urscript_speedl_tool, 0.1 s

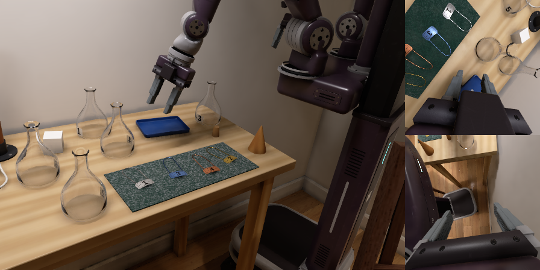R 349 250 1317, -28 91 -31, -67 5 74, 94. L -82 343 843, -34 94 -10, -87 -27 41, 44. Base. Camera 477, 4 45 89, 100 -10 0

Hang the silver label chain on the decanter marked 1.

speedl(in_tool([0.000, 0.000, 0.000, 0.00, 0.00, 0.00]), a=5) # right
rq_move(0) # right
speedl(in_tool([0.171, -0.049, 0.130, 0.07, 0.12, 0.50]), a=5) # left
rq_move(145) # left
set_base([0.000, 0.000, 0.00])
